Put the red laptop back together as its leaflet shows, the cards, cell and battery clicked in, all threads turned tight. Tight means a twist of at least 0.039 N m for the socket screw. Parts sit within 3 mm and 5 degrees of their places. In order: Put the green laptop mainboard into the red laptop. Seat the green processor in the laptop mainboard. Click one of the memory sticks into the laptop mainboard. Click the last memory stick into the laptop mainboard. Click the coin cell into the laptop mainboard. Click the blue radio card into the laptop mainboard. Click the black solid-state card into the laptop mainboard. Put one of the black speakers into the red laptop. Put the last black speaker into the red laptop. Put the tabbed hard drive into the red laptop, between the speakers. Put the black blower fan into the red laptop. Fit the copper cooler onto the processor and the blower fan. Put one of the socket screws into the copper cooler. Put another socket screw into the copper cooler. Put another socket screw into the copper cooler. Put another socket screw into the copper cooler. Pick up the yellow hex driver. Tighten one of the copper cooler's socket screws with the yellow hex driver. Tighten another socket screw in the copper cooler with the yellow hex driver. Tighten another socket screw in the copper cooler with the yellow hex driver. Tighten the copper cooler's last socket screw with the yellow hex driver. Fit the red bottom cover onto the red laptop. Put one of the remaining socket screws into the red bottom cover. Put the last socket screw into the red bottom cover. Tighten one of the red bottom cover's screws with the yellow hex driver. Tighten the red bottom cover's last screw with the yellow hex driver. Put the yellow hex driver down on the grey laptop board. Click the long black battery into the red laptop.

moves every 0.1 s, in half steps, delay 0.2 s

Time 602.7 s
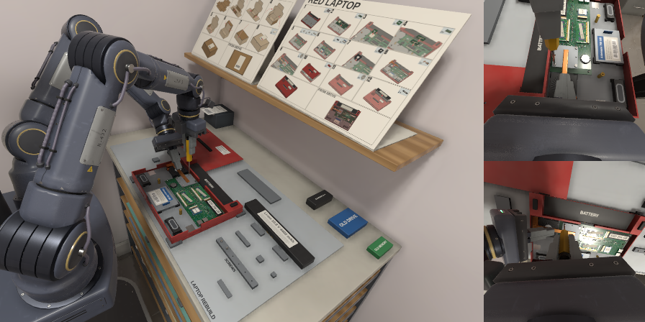C533 R466625442500600500563500422016e437537375 L456646446542570442419500442000e384544464

R500502496500626500500
R498502496500626500500
R498502496500628498500
R498502496500626500500
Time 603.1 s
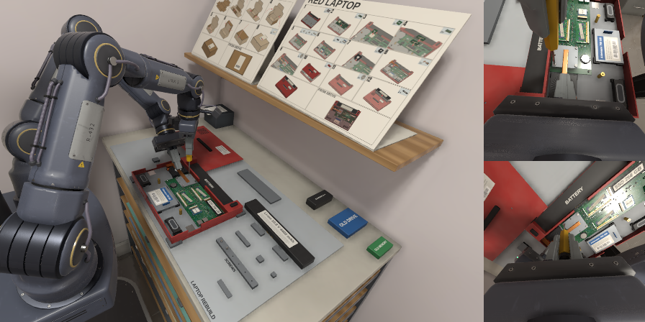C533 R466625442500600500479500402016e429538379 L456646446542570442419500442000e384544464

R498502496500628500500
R498502496500626500500
R498502496500626500500
R498502496500626500500e458524526
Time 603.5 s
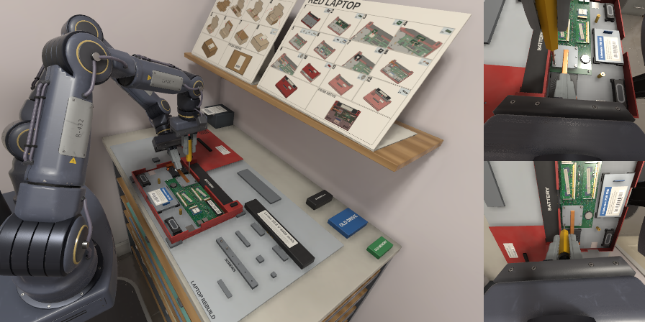C533 R466625442500600500410500455016e421540382 L456646446541570442419500442000e384544464

R498502498500618500500
R498502498498578498500
hold
R500502496500508500500
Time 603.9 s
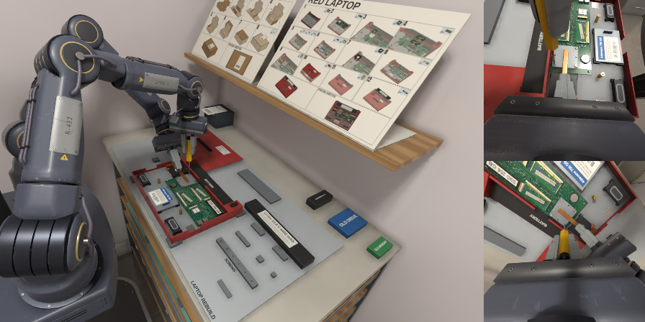C533 R465625442500600500407500536016e414544386 L456646446542570442419500442000e384544464

hold
hold
hold
hold
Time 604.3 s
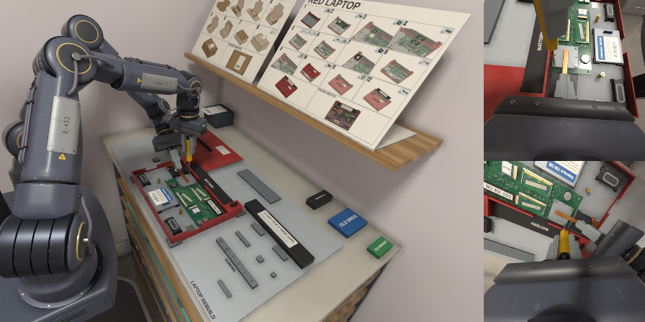C533 R465625442500600500409500542016e414544386 L456646446542570442419500442000e384544464

hold
R500500496500488500500
R500498496500476500500
R500490496500480500500
R500484496
R500486498
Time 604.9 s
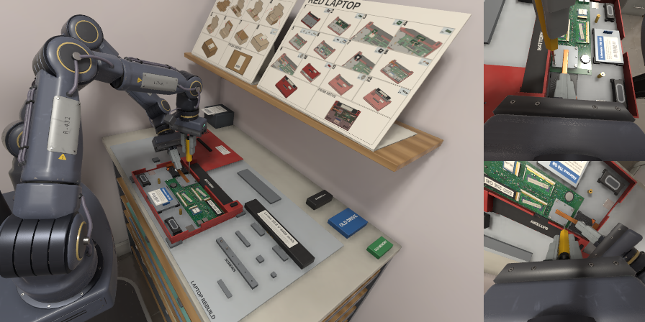C533 R465625442500600500405500532016e415543385 L456646446541570442419500442000e384544464

hold
hold
hold
R498490496500480500500
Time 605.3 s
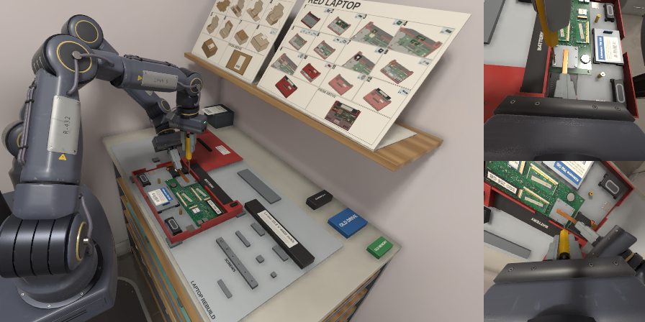C533 R465623442500600500405500531016e415543385 L456646446541570442419500442000e384544464

R496484496500456500500
R496486494500426500500
R494496495500402500500
R493498493500388500500
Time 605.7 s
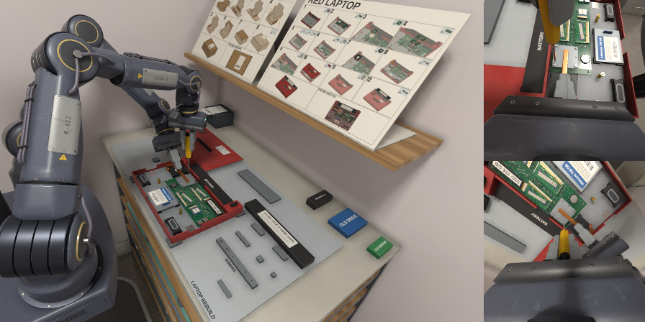C533 R465621441500600500400500501016e417541383 L456646446542570442419500442000e384544464

R491498493500382500500
R491498493500384500500
R493500493500384500500e526486480
R493498493500382500500e527488482
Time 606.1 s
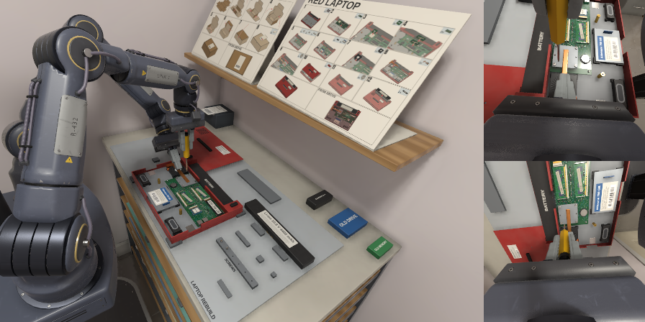C533 R463621440500600500431500428016e423536378 L456646446541570442419500442000e384544464

R491498493500382500500
R491498493500384500500
R493500493500386500500
R493498493500384500500
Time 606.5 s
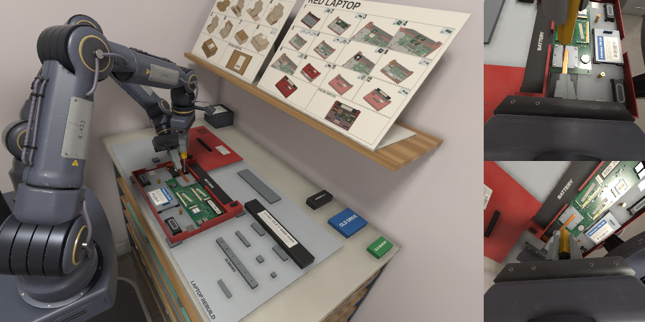C533 R462621439500600500508500400016e429534373 L456646446541570442419500442000e384544464

R491498493500384500500
R491498493500380500500
R491500493500384500500
R493498493500384500500
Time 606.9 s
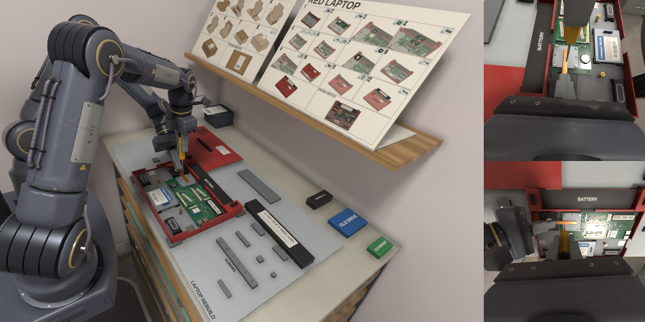C533 R460621438500600500580500440016e437533369 L456646446541570442419500442000e384544464

R493498493500382500500e525502488
R493498493500384500500
R491500493500384498500
R491498493500384498500
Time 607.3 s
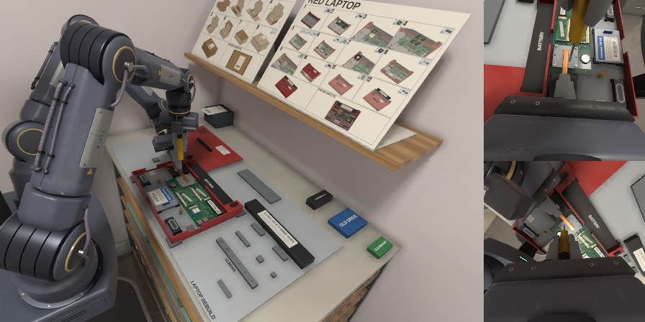C533 R459621437500600500598500519016e443533366 L456646446541570442419500442000e384544464

R491498493500382500500
R493498493500384500500
R493500493500382500500
R491500493500384500500
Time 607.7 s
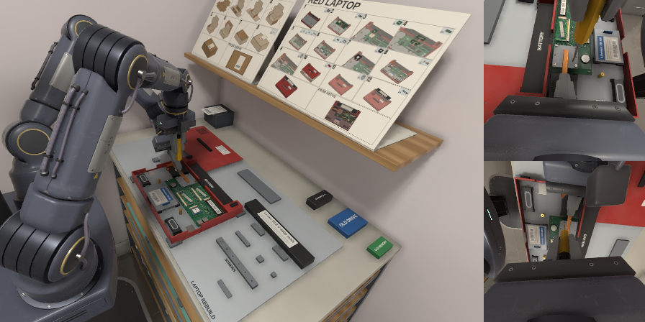C533 R457621436500600500552500586016e449533363 L456646446541570442419500442000e384544464

R491498493500386500500
R494498495500390500500
R496500494500404500500
R496504494500432500500
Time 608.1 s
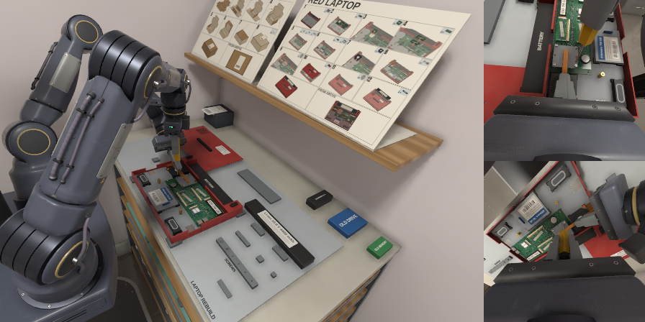C533 R456621435500600500473500596016e455535361 L456646446541570442419500442000e384544464

R496506496500460500500
R498506498500482500500
hold
hold
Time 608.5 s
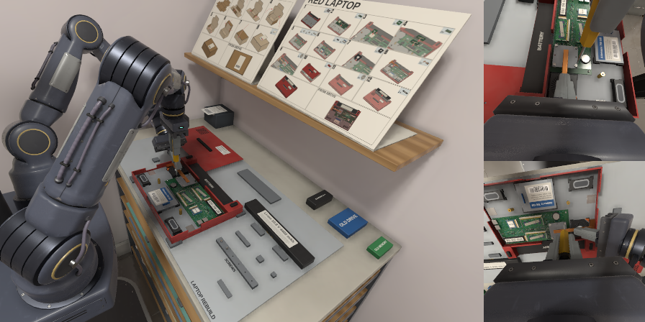C533 R455622435500600500442500581016e458537361 L456646446541570442419500442000e384544464

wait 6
R500504498
R500510498
R500512498
R500510498
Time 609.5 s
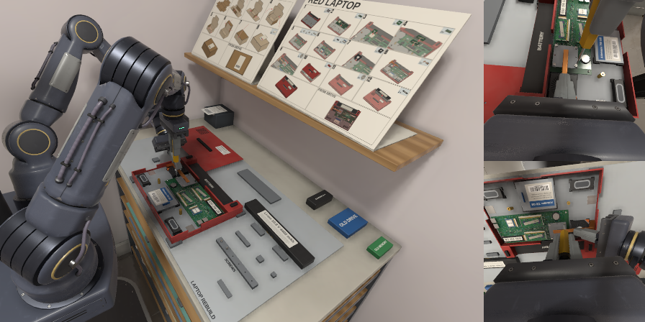C533 R455623435500600500442500581016e458537362 L456646446541570442419500442000e384544464

R500506498
hold
hold
R498502498500548500500e480492506
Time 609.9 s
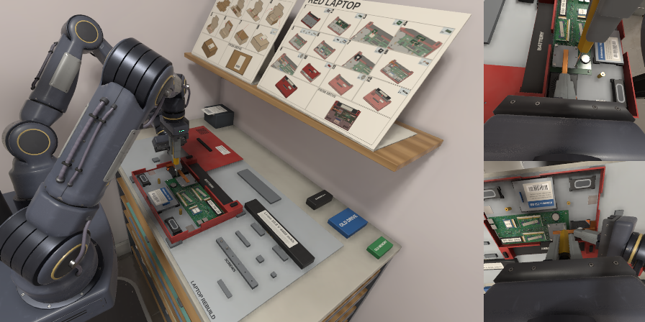C533 R455624435500600500442500581016e458537362 L456646446541570442419500442000e384544464

R498502498500598500500
R498502500500624500500
R500502500500624500500
R500502500500624500500
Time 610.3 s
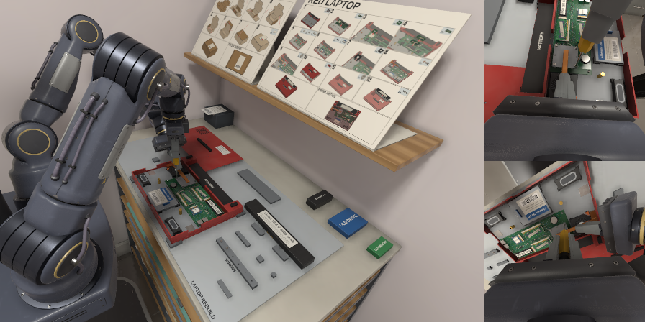C533 R455624435500600500482500598016e455536362 L456646446542570442419500442000e384544464

R500502500500624500500
R500502498500624500500
R500502498500626500500
R502502498500624500500e459492513
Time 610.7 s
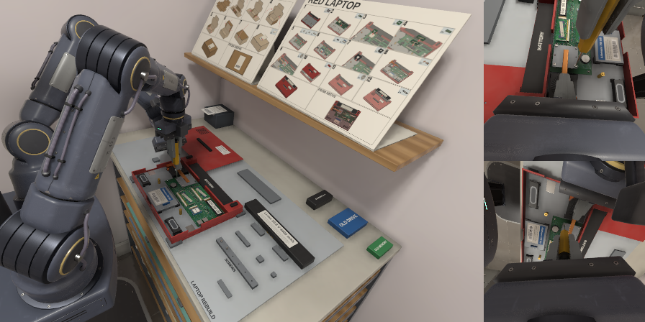C533 R455624436500600500573500568016e447533365 L456646446542570442419500442000e384544464

R502502498500626500500
R502502498500626500500
R502502498500626500500
R502502496500626500500
